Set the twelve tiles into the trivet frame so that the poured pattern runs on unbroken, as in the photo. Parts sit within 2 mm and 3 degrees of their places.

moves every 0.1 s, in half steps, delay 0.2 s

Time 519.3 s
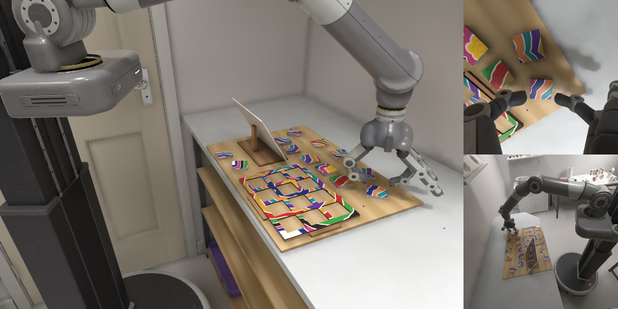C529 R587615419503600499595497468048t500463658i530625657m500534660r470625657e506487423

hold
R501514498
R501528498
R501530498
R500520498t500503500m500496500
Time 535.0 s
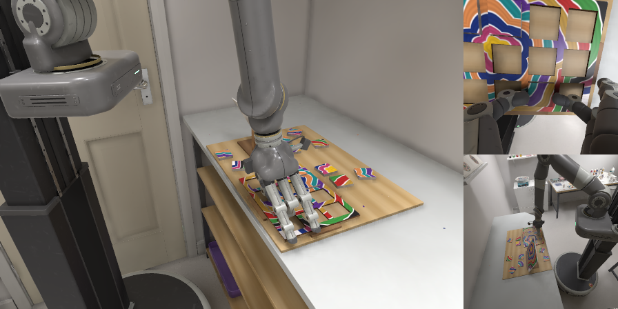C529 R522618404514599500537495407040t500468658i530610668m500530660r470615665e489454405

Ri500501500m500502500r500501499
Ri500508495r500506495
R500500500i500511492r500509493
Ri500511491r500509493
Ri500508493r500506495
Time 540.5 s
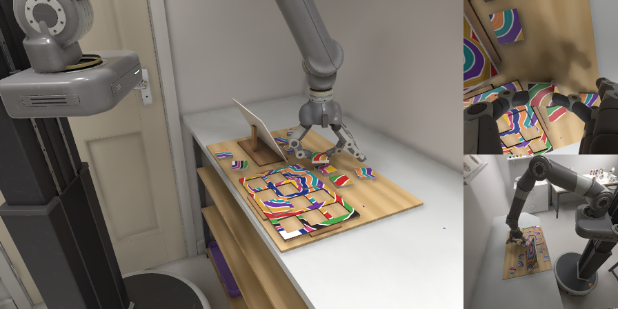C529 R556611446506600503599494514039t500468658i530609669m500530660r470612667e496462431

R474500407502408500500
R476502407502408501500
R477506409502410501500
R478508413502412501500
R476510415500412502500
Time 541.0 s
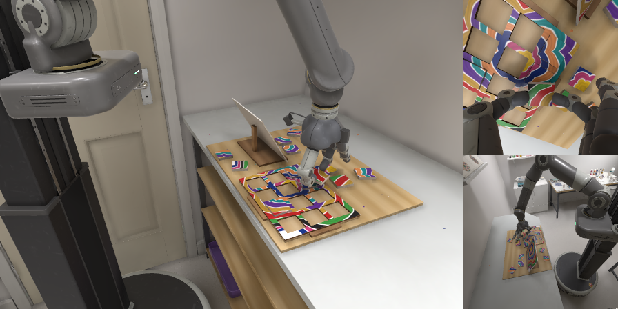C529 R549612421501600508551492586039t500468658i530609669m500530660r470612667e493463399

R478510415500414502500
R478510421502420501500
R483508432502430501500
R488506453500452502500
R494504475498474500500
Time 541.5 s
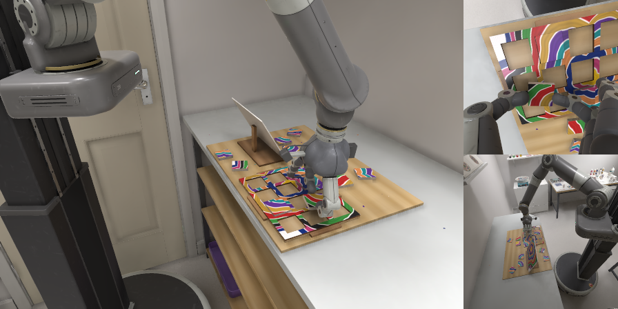C529 R543614399493599508476491597039t500468658i530609669m500530660r470612667e488469378

R498506490498490500500
R498510499
R500508500500500500500
hold
hold
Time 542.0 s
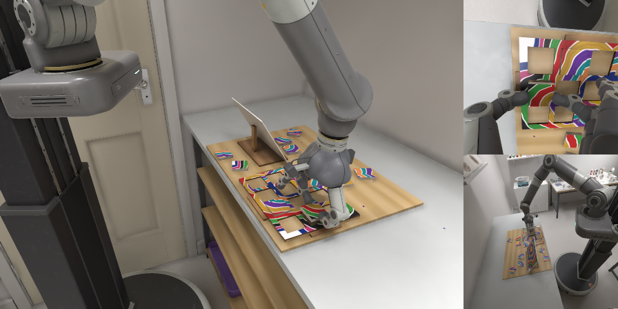C529 R542616395492599506464491593039t500468658i530609669m500530660r470612667e487471377

R496504501500500498500
R496508499m500497499
R500506498i500501500r500504497
R503504497t500502499i500502499r500505496
R501504498498500492500i500502498
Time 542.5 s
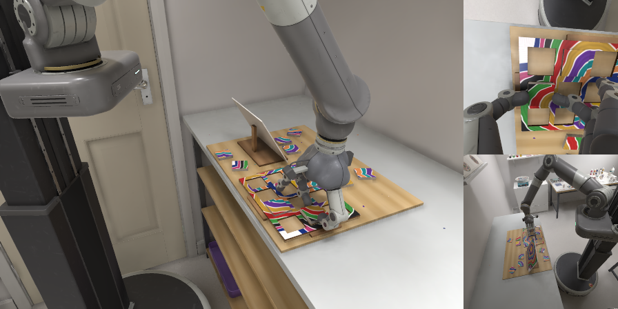C529 R542617395493600506464492593039t500468658i530609669m500530660r470612667e488471377

R500504500497500488500m500498499r500503498
R499500502498500492500t500501500i500501500m500499500r500501500
R499500502499500496500t500499500i500499501m500501500r500499501
R498500500t500497500m500502500r500498501
Ri500498501
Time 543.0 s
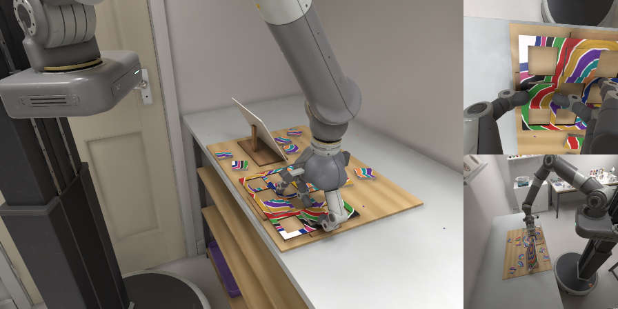C529 R542618395498600505463495593040t500468658i530611667m500531660r470614666e487469378

Ri500507495r500506496
Ri500511492r500509493
R500498500i500512491r500509493
R500492500i500508493r500507494
R503484503t500498500i500505496m500502500
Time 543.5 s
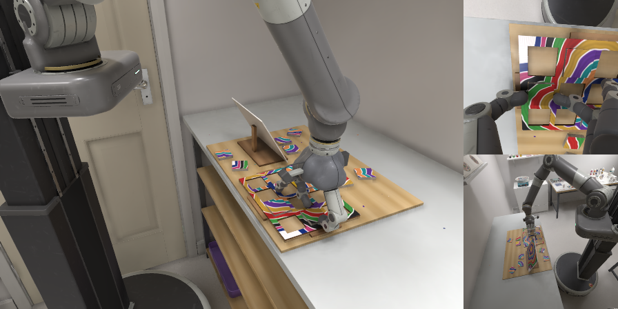C529 R542618395499600505463495593044t500465658i530619662m500532660r470620661e487469378

R513480519500502500500i500503497
R529480542500504500500r500502498
R549482570500508500500i500501499
R566486590498510500500
R571494602498512500500e543528565
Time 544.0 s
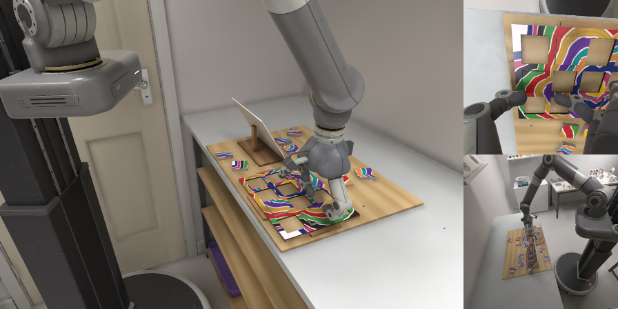C529 R548613404499600505467495594047t500464658i530624657m500534661r470624657e489467383

R571500602500512500500
R564506589500510500500
R552514574500508498500
R533516547500504498500
R517512525500502500500
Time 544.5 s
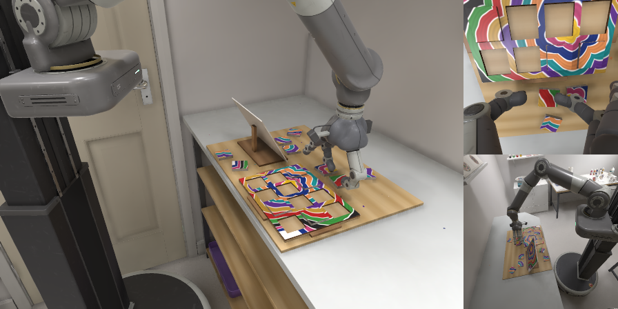C529 R566614429499600504476496597047t500464658i530625657m500534661r470625657e500477401

hold
hold
R500498500
hold
hold
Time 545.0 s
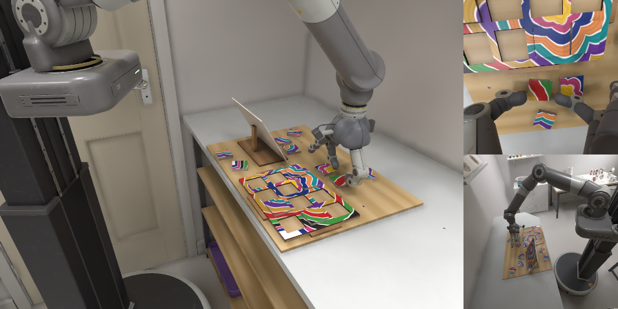C529 R568615433499600504477496597047t500464658i530625657m500534661r470625657e502480403

hold
R501512498500500498500
R503524497
R503526497
R501518498t500503500m500496500
R498510499t500504500
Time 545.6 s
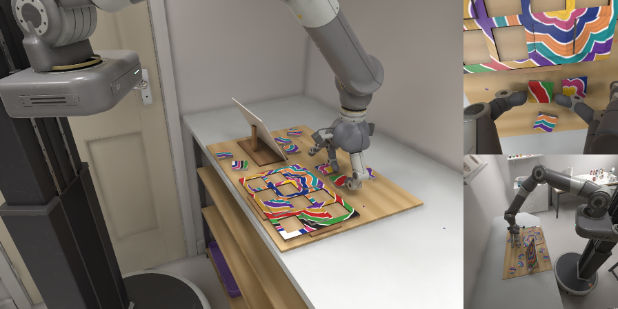C529 R569619432500600504477496597047t500464658i530625657m500534661r470625657e502482404

Rm500495500
Rt500505500m500499500
Rt500502500i500499501m500498499r500499501
R500500500t500502499i500495504m500496498r500494505
R500498500t500502499i500493506m500495498r500493506
R500488500i500493506m500496499r500492506
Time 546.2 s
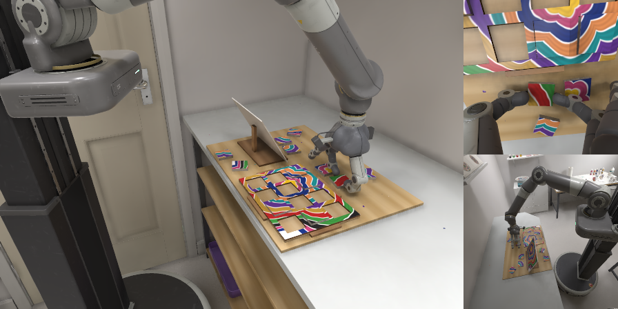C529 R569620432500600504477496597040t500468658i530624657m500531660r470624657e503483404

R500478500500504500500i500494505r500492506
R497478495500518500500i500492505r500492506
R492486485500536500500i500492506
R492490475502562501500i500494504r500495504
R488490470502582501500
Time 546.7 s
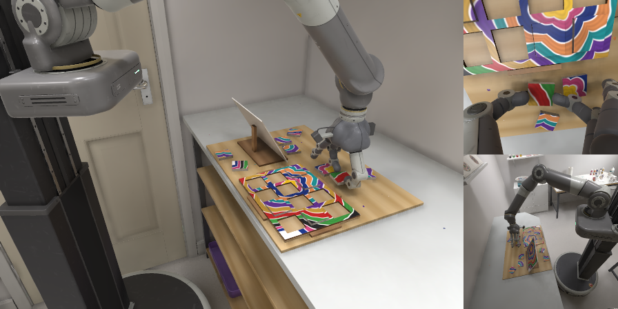C529 R568617431500600504487496599040t500468658i530613666m500530660r470612666e501479403

R487490466502590501500
R485490467502592501500
R487492464502594501500i500499501r500500499
R487492466502592501500
R485494467504592499500r500500499
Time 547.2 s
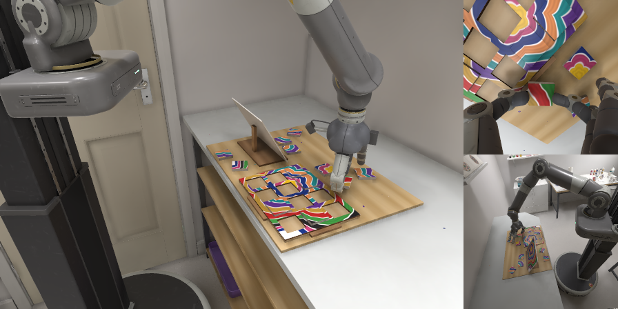C529 R565614423503600505563495578040t500468658i530609669m500530660r470609669e499471404

R485496467504592499500
R485496467502592500500
R485498467502592500500
R488502468501592498500
R487504466500592498500
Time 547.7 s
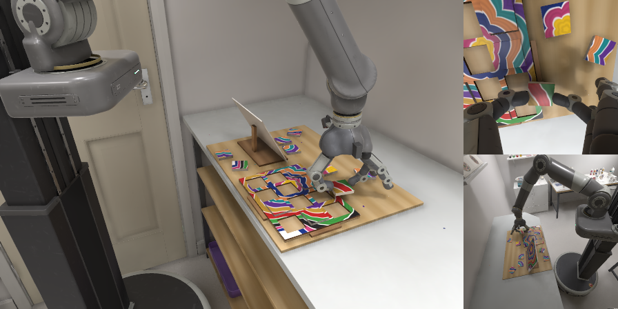C529 R562613413507600503600493499040t500468658i530608670m500530660r470608669e497465409

R485504467500592498500
R488504468501590498500
R489504472500580498500
R490504478500566498500
R494504485500544498500
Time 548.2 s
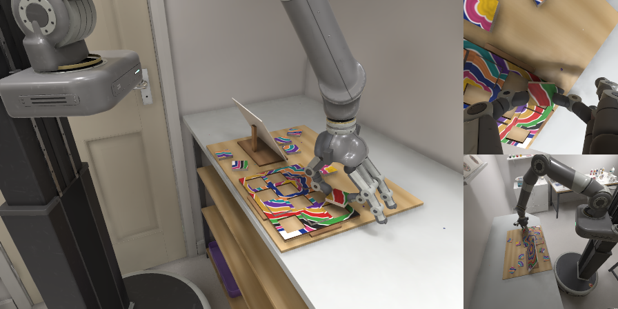C529 R558614404509600497562492422040t500468658i530608670m500530660r470608669e497464419

R498504490498522500500
R499506496498508500500
R500508500
R498506500
hold
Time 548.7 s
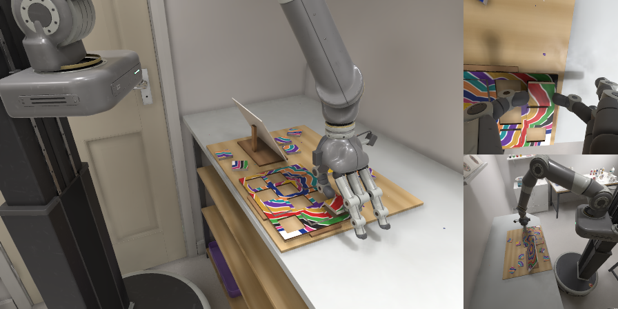C529 R557616401509599494537491407040t500468658i530608670m500530660r470608669e498465422

hold
hold
R500506502502502501500i500501499m500497499
R499512502i500502499r500501500
R495508503i500503498m500498499r500502499
R495502503i500503498r500503499
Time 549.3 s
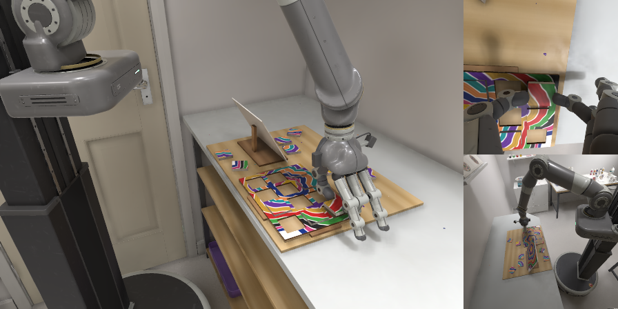C529 R557617401508600494536492407040t500468658i530608669m500530660r470608669e499467422

R497502503501500506500i500503498r500503498
R500504500503500512500t500501500i500502499m500498500
R502504500502500510500i500499500m500499500r500499500
Rt500499500i500498501m500501500r500498501
Rt500497500i500498501m500502500
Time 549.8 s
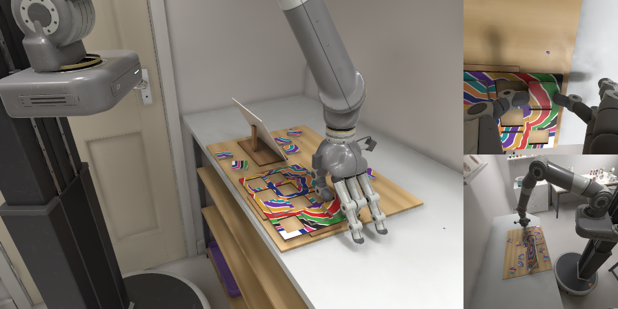C529 R556618401503600496537495407040t500468658i530613667m500531660r470612667e500469422

hold
Ri500505497r500505497
R502500500i500510493r500509494
R500498500i500511492r500510492
R500490498i500508493r500509493
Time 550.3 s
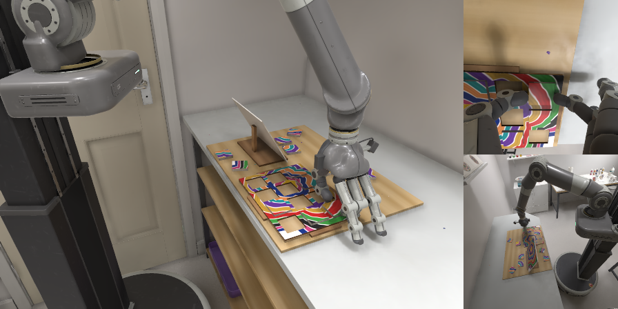C529 R556618401502600496537495407044t500466658i530613666m500533660r470613666e500469422

R503482503500498500500t500498500i500505495m500502500r500506495
R518478520500482500500r500504497
R534478543500464500500t500498500i500503497
R558482574500440502500i500503497
R579486598500420502500i500503497
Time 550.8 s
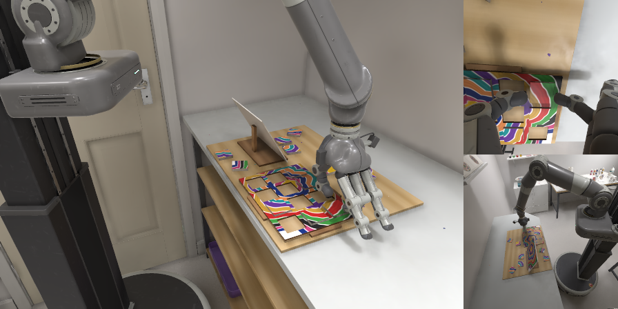C529 R559614404503600496545495411047t500464658i530619662m500534661r470625657e499467423

R585494608500412502500i500503497
R585500606500412500500i500503497
R574510595500422500500
R561516577500436500500i500505496
R541518549502458500500i500506495
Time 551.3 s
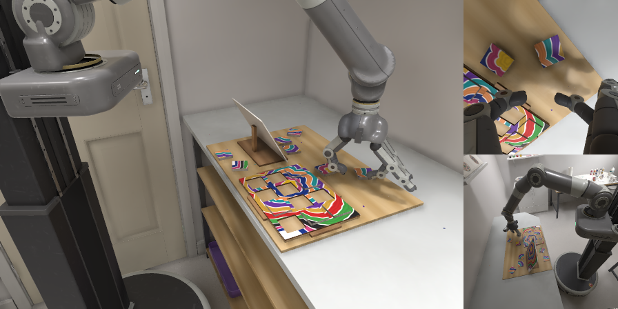C529 R580612431503600498595497468048t500464658i530616665m500535661r470625657e504481430

R521514526501478498500
R508506508i500505496
R500500502502498500500i500505496
Ri500505496
Ri500503497
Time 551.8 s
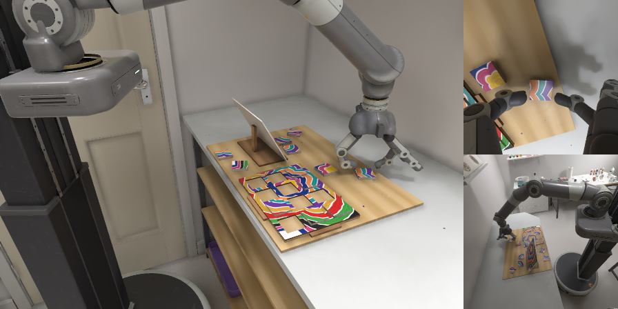C529 R588616441503600499600497496048t500464658i530620661m500535661r470625657e506489432

R500502500
R500512500500500498500
R501522498
R501524498
R500518498t500503500m500496500
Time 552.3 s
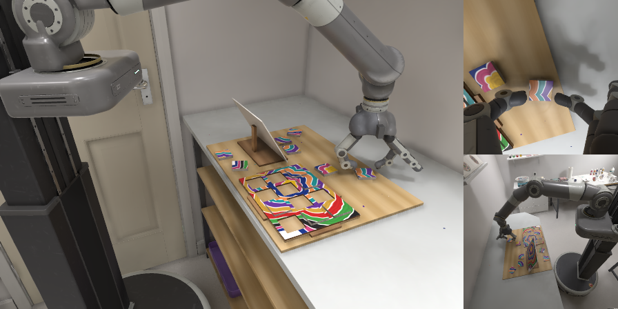C529 R588618441504600500600496496048t500463658i530624657m500535661r470625657e506491431

R498510500t500504500m500495500
hold
Rt500504500m500500499
Rm500497499
Rt500503499i500494505m500495498r500496503
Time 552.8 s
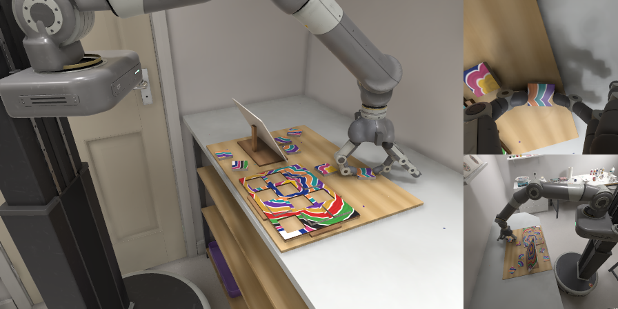C529 R588621441504600500600496496042t500467658i530624657m500532660r470625657e506493431

R502498500i500493506r500494505
R502488500i500492506r500494505
R498476499500504500500i500492506m500497499r500492506
R482474494500520500500i500492506r500493506
R462480489500538500500
R439482480501564498500i500495503r500496503
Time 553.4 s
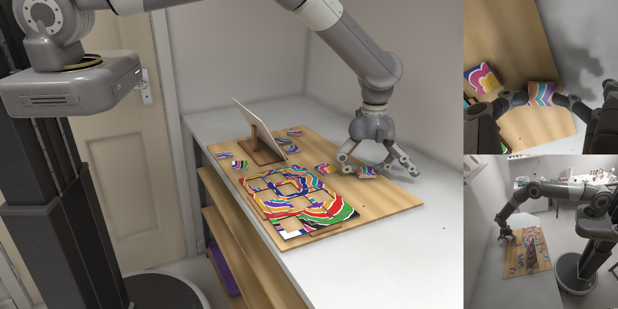C529 R587617440504600500600496492040t500467658i530615665m500530660r470616664e506488432

R421482475501586498500r500501499
R412484471501594498500
R411486473500596498500r500500499
R411490473500596500500e469446533
R413492473500596500500r500496502e471456532
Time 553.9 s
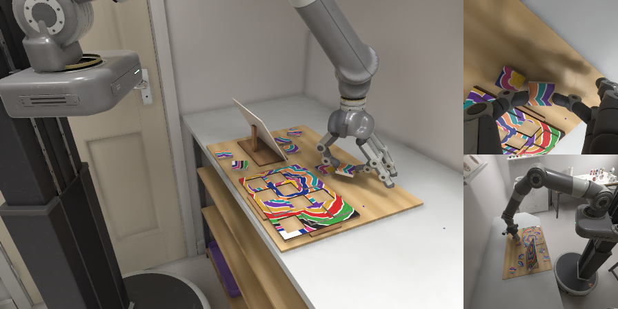C529 R568613434506600498570494428040t500467658i530608669m500530660r470614666e498468438

R412494471498596499500r500496503e473464538
R413496473498596499500e473470542
R413502475498596500500e477480539
R413506473498596500500e482490535
R413510473498596500500
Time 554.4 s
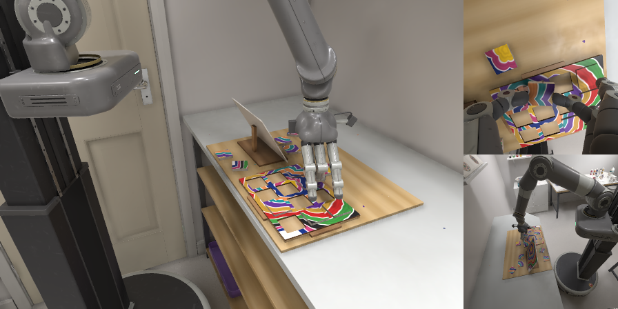C529 R543611427503600493483494402040t500467658i530608669m500530660r470609669e491458447

R415512474498592500500
R424512476496582501500
R437512479497568503500
R460510488499544502500
R480506493500522502500
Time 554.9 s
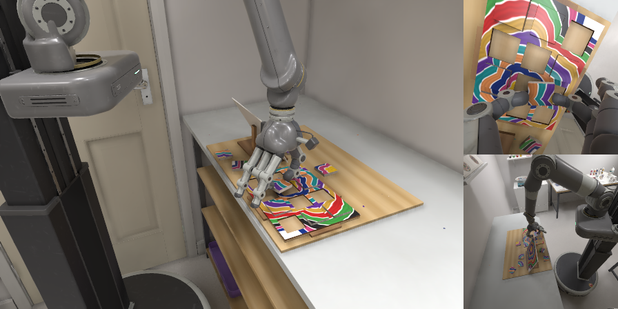C529 R521614419496600491414492449040t500467658i530608669m500530660r470608670e488457453

R491506496500508500500
R496510499
hold
hold
hold
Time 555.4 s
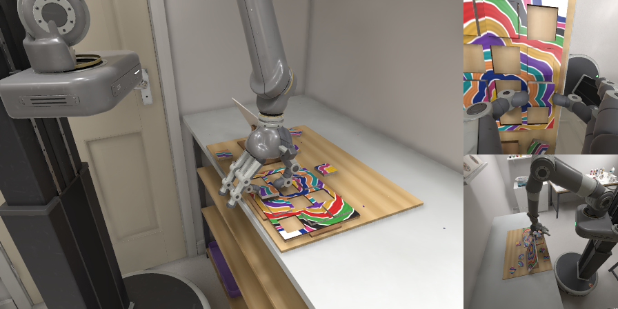C529 R516616418495600492407492464040t500467658i530608669m500530660r470608670e489458453

hold
R502504500m500498500
R502508501500500502500i500501500r500501499
R503506503i500502499r500503498
R503504505i500503498
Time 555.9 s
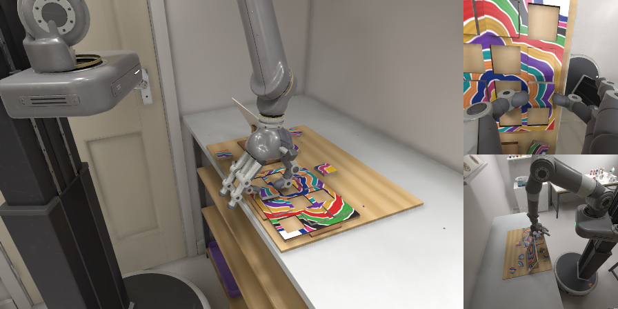C529 R516617418494599492407491463040t500468658i530609669m500530660r470608670e490459453

R500504502506500499500i500503498r500504498
R498504499512500497500i500502499r500502499
R499502496510500498500t500501500i500499500m500499500r500499500
Rt500499500i500498502m500501500r500497501
Rt500497500i500498501m500502500r500498501
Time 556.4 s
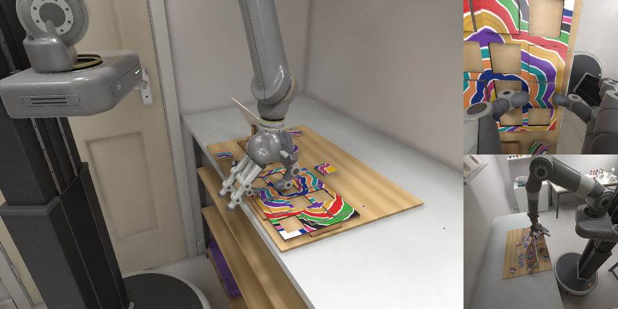C529 R517618418495600497407494463040t500468658i530612667m500531661r470612668e491458446

hold
Ri500504497r500505497
Ri500510493r500510493
R500498500i500512491r500511491
R500490500i500509493r500509493
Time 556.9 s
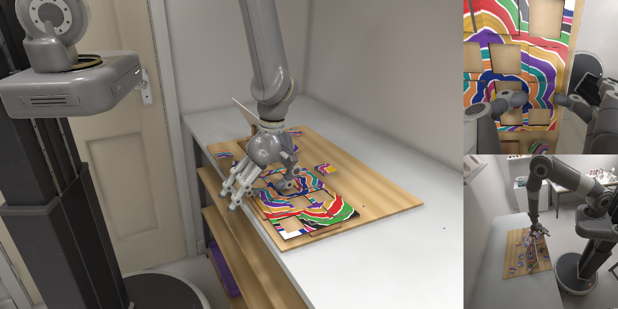C529 R517618418495600498407495463044t500465658i530614665m500533661r470614665e491458446

R503484503500498500500t500498500i500506495m500502499r500506495
R515482519500488500500
R533482541502476500500r500501499
R558484572502460501500i500501499m500501500r500503498
R575484592502446501500
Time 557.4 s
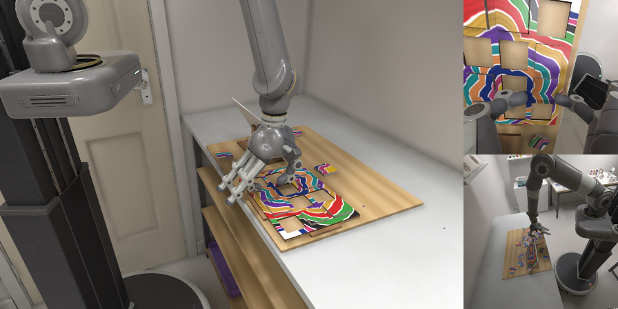C529 R520614423496600498411495454047t500464658i530624658m500534660r470622659e489456449

R580486605502440501500r500502498
R577490608502438501500
R572492612502438501500
R566496615502440501500
R552500623504440501500
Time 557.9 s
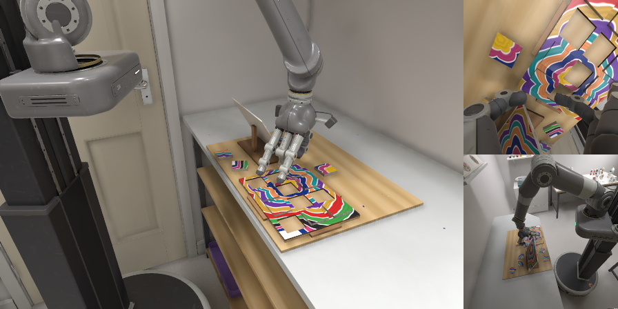C529 R541611451495600497450495414048t500464658i530625657m500534660r470625657e487463464

R533504628504440501500
R503508627502440501500e491526537
R476514624502442501500e483518539
R456514604502448501500e478508536
R447514577500458502500
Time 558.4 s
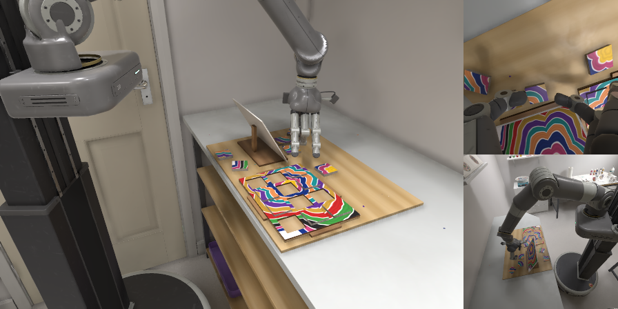C529 R547613486494600496506496400048t500464658i530625657m500534660r470625657e485471475

R458510546500472500500
R474508521502486500500
R489504507
hold
R500500500500500500500
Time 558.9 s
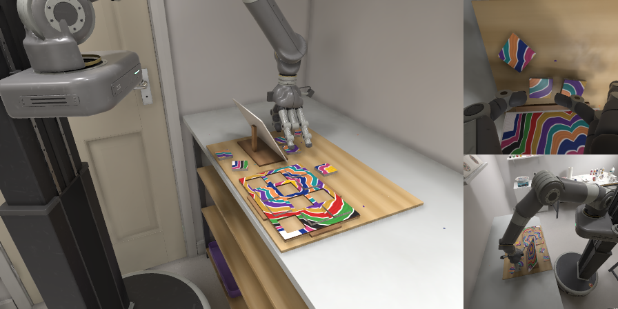C529 R537615498495600495529497404048t500464658i530625657m500534660r470625657e481471480

hold
R500502500
R501512498
R504524499500498502500
R504524499
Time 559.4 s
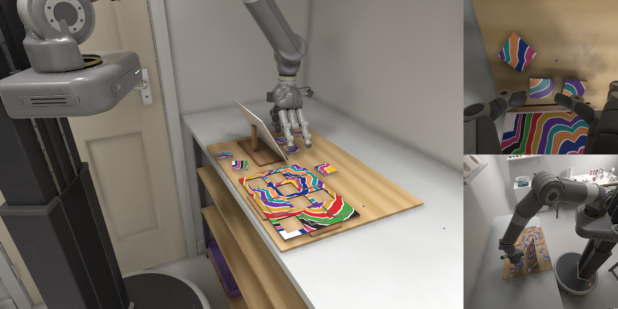C529 R537616498495600495529497404048t500464658i530625657m500534660r470625657e481472480

R502518500t500503500m500496500
Rt500504500m500495500
hold
Rt500506500m500495500
Rt500502500i500499501m500498500r500499501
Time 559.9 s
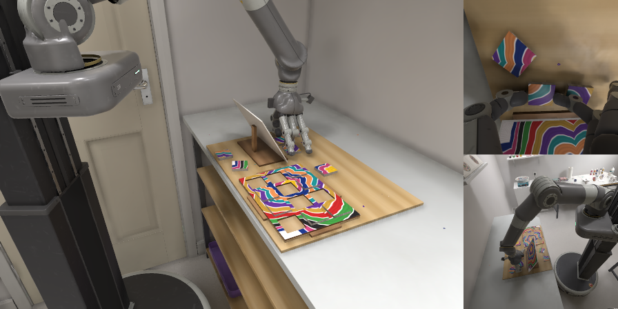C529 R538620498494600495530497405041t500466658i530625657m500531660r470625657e483476480

Rt500503499i500495504m500497499r500494505
Ri500493506m500496498r500493506
R500490498i500493506r500493506
R501478496500498500500i500492506r500492506
R509474479500488498500
R519478454500472498500
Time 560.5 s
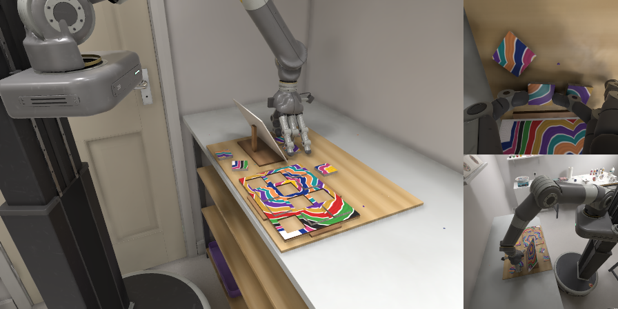C529 R538619498494600495530497405040t500468658i530618663m500530660r470618663e482474480

R530482422500454498500i500495503r500495503
R538486397500440498500
R539486385500434498500
R540488382500434498500i500498501r500498502
R536490383500434498500
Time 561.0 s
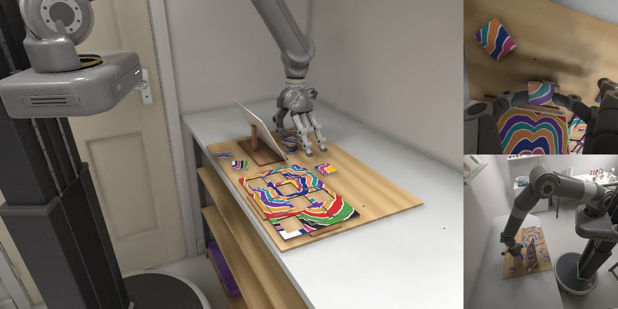C529 R545614479499600493565496424040t500468658i530610668m500530660r470610668e488466465

R532496382501432498500
R529498379501432498500
R522502377501434498500r500501499
R510506378503434497500
R499508383503434497500
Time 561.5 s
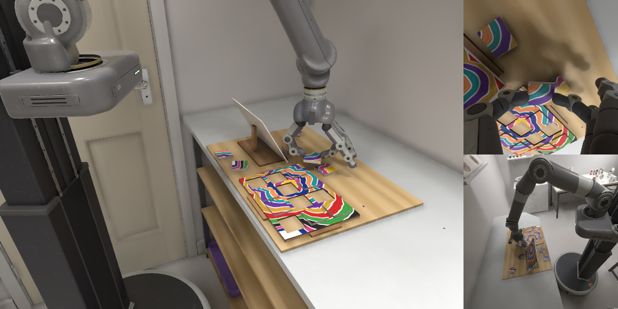C529 R555612446505600495598494479040t500468658i530608669m500530660r470608670e496462437

R486506396501442498500r500499500
R478506415501452498500
R480506447502468500500
R487506472502484500500
R496508491500494500500
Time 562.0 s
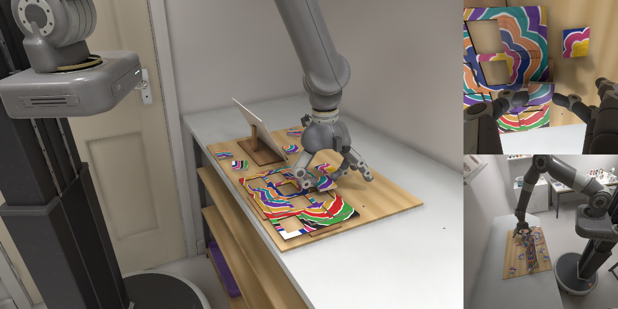C529 R552614418509600501594491533040t500468658i530608669m500530660r470608669e495461409

R500508498
R500506500
hold
hold
hold
